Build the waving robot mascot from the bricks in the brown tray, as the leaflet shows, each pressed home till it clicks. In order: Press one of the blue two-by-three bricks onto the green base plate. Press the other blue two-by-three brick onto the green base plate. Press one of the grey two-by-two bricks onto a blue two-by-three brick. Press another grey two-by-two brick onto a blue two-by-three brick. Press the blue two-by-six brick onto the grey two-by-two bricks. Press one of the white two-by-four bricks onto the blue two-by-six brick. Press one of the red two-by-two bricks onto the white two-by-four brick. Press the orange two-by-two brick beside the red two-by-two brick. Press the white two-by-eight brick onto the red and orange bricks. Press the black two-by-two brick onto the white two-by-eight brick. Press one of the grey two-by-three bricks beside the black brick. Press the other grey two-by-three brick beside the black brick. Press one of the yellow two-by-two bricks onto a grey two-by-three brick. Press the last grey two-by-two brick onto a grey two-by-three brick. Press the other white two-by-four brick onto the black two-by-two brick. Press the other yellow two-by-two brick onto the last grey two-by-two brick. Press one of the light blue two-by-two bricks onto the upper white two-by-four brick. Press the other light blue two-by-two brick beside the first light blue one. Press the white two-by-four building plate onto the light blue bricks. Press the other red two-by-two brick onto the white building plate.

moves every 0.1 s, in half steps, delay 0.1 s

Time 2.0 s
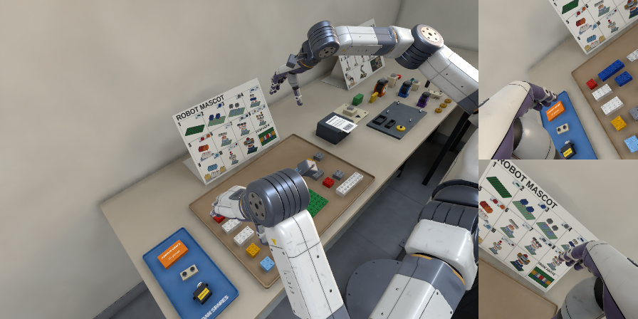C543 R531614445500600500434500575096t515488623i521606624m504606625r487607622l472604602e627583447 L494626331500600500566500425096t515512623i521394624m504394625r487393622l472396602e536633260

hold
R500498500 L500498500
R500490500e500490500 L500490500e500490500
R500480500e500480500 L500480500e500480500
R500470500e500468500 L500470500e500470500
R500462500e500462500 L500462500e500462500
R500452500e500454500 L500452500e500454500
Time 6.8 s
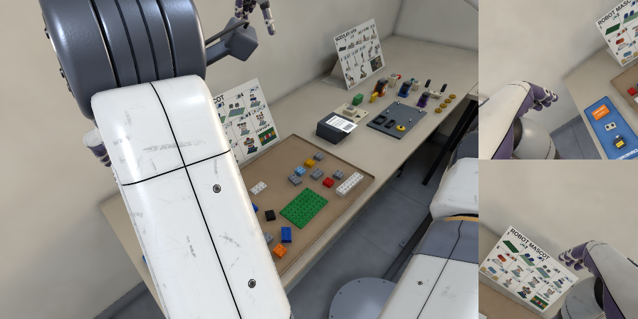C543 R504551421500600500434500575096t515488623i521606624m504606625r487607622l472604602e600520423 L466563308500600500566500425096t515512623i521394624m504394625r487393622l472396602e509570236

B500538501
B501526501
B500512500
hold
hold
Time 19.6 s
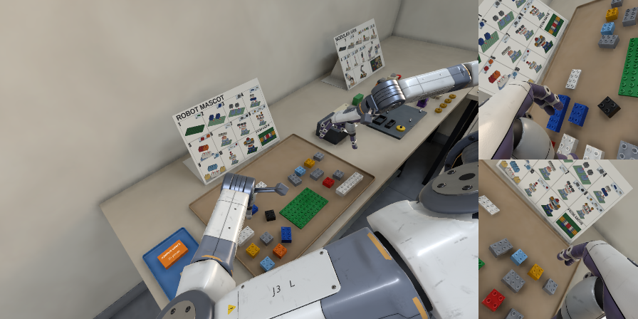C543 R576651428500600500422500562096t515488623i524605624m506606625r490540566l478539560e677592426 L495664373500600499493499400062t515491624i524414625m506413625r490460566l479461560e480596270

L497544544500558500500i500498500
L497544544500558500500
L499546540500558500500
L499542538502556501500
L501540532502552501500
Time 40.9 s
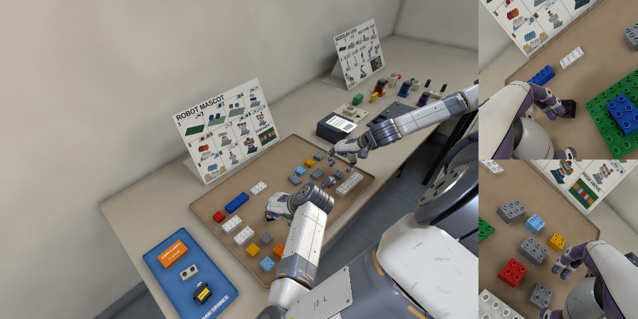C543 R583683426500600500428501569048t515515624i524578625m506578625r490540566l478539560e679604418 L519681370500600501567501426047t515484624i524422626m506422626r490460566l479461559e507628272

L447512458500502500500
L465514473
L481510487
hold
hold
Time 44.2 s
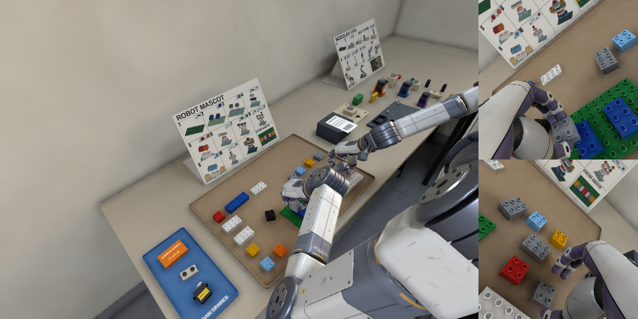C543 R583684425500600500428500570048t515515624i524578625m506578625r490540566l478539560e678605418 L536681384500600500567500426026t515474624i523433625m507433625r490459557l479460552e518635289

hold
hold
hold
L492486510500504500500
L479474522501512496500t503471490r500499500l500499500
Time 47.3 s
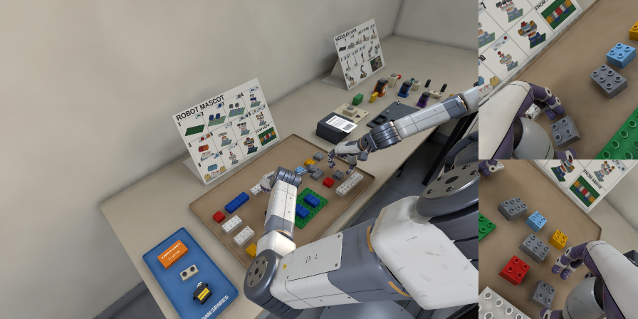C543 R583684425500600500428500570048t515515624i524578625m506578625r490540566l478539560e678605417 L522691404511599505539500408049t515485624i523421625m506421625r490459564l479461559e508627299

L498474499l500500501
L496454499r500500501
L495444496
L496460499
hold
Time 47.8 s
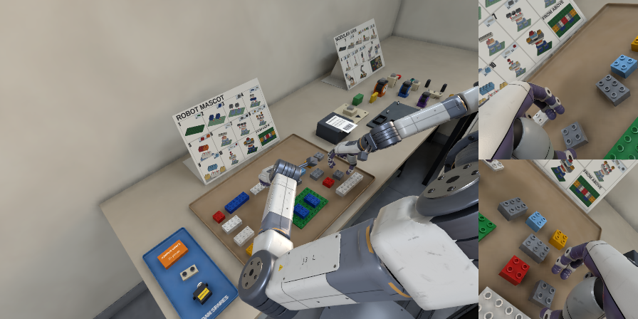C543 R583684425500600500428500570048t515515624i524578625m506578625r490540566l478539560e678605417 L521682403511599505539501408049t515485624i523421625m506421625r490459566l479461560e505626298

L500498500
hold
hold
L506514502493500513500
L509526505489500524500
L511522506491500520500
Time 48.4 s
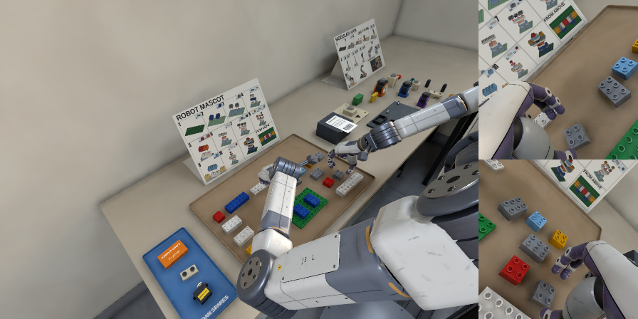C543 R583684425500600500428500570048t515515624i524578625m506578625r490540566l478539560e678605417 L521682403509600504539500408049t515485624i523421625m506421625r490459566l479461560e505626299

hold
hold
hold
hold
L499526502t500488500i500512500m500512500
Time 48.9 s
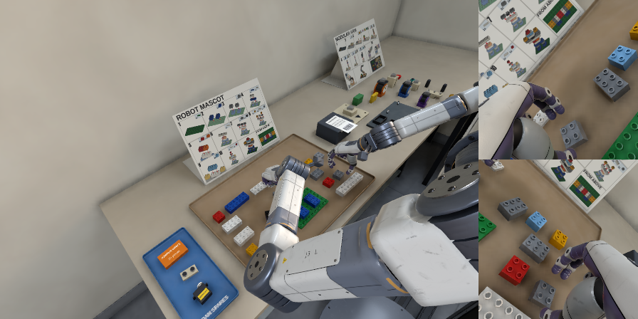C543 R583684425500600500428500570048t515515624i524578625m506578625r490540566l478539560e678605417 L522684404500600500539500408049t515485624i523421625m506421625r490459566l479461560e508627302

L499550502e511506506
L500548500t500488500i500513500m500512500
L500522500t500490500i500506500
Lt501496499i500503499m500502499l500500499
Lt502484495i499507497m500506497r500500498l500500498
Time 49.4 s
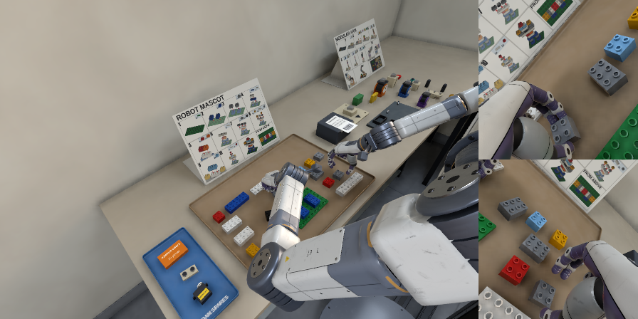C543 R583684425500600500428500570048t515515624i524578625m506578625r490540566l478539560e678605417 L522691404500600500539500408028t515476625i524433626m506433626r490459566l479461560e509628302

L500504500t503473490i498513495m500512494r500500497l501500497
Lt503472490i498515496m499513495
Lt503471490i498515496m499514495r500500497l501499497
L501498498500498500500r500500497
L506480494500494500500l500500498
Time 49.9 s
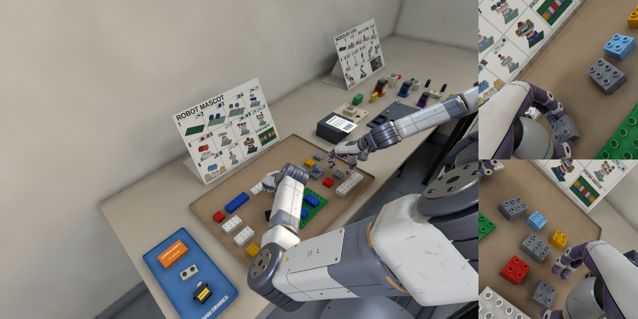C543 R583684425500600500428500570048t515515624i524578625m506578625r490540566l478539560e678605417 L522692404500600500539500408026t515474624i523433625m506433625r490459563l479461557e510628302

L515460482500488500500r499500497l500500498
L538446458500476500500
L556446433500464500500r500499497l500499498
L565460423500460500500e538530458
L559482430500464500500e540526465
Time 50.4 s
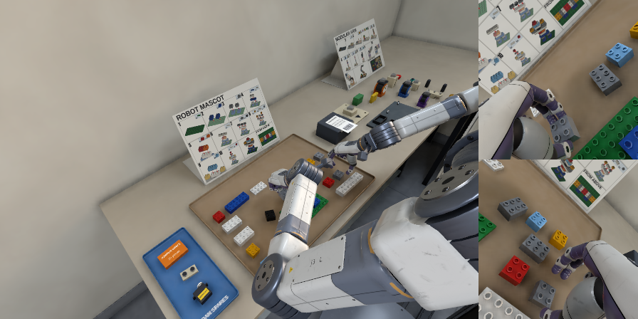C543 R583684425500600500428500570048t515515624i524578625m506578625r490540566l478539560e679605417 L528682397500600500552500415026t515474624i523433625m506433625r490459559l479460553e512631297

L543506450498474499500r500499498l500499498
L525520473498486499500
L510518489
hold
hold
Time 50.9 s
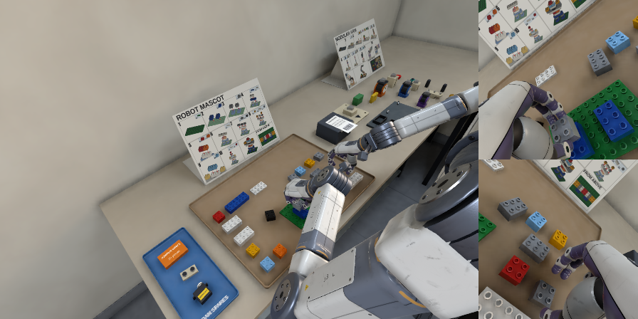C543 R583684425500600500428500570048t515515624i524578625m506578625r490540566l478539560e678605417 L537683385500600500568500426026t515474624i523433625m506433625r490458556l478459551e519635290

hold
L498504499
L498510499
L499512497
L503510499
L503506497
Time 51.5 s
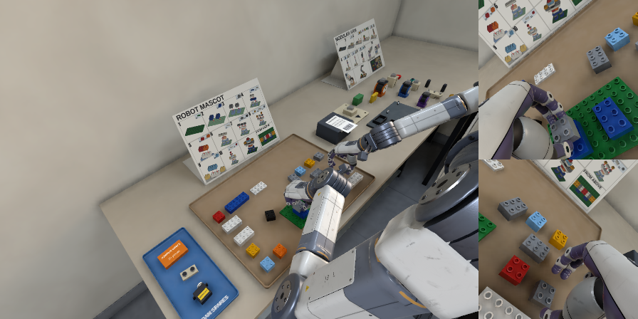C543 R583684425500600500428500570048t515515624i524578625m506578625r490540566l478539560e678605417 L537684385500600500568500426026t515474624i523433625m506433625r490458556l478459551e520635290

L502506494
L499506497
L497506503
L501506504
L503506503
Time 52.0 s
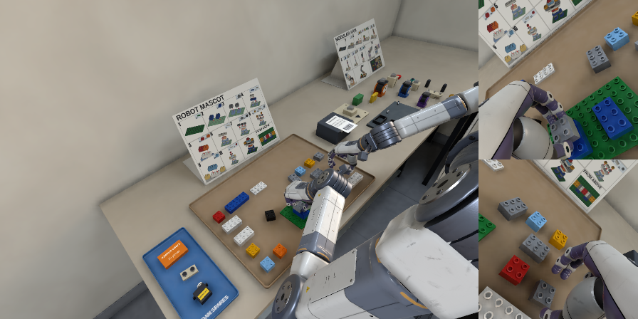C543 R583684425500600500428500570048t515515624i524578625m506578625r490540566l478539560e678605417 L537684385500600500568500426026t515474624i523433625m506433625r490458556l478459551e520635290

L503506497
L503506492
L502510494
L501516498
L498522499
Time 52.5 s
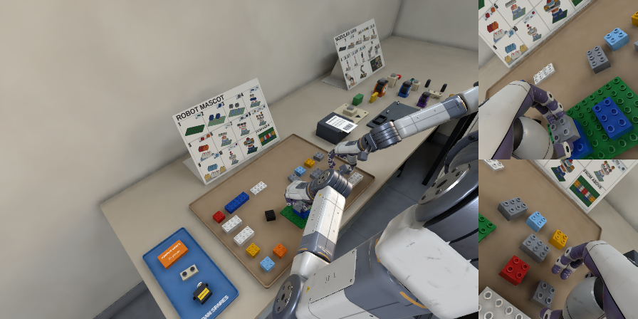C543 R583684425500600500428500570048t515515624i524578625m506578625r490540566l478539560e678605417 L538684385500600500568500426025t515474624i523433625m506433625r490458556l478459551e520636290

L498524499
L498524499
hold
hold
L501510498500500500500
L503498499
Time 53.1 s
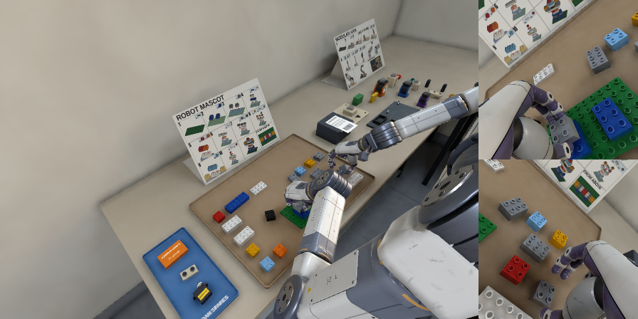C543 R584683425500600500428500570048t515515624i524578625m506578625r490540566l478539560e678605417 L537684385500600501568501426025t515475624i523434625m506434624r490458556l478459551e520636290

L504496499
hold
L503500499
L499504497
L497506501
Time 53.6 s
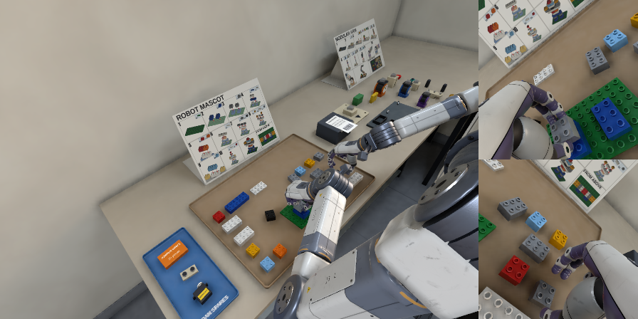C543 R583684425500600500428500570048t515515624i524578625m506578625r490540566l478539560e679605417 L538684385500600501568501426026t515475624i523434625m506434625r490458556l478459551e520636290

L498504506
L501502503e496498505
L503502497
L500502494
L496502494
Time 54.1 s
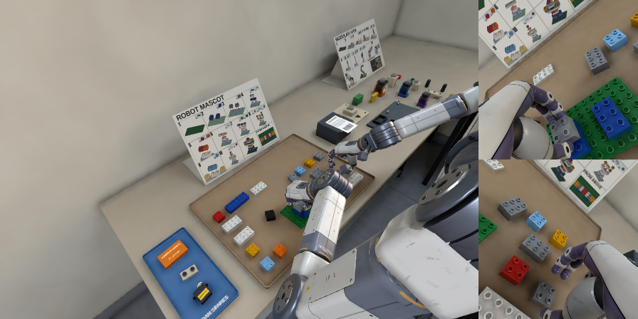C543 R583684425500600500428500570048t515515624i524578625m506578625r490540566l478539560e678605417 L538684385500600501568501426026t515474624i523434625m506434625r490458556l478459551e520636290

L496502501
L498502506
L501506504
L502512501
L501518498
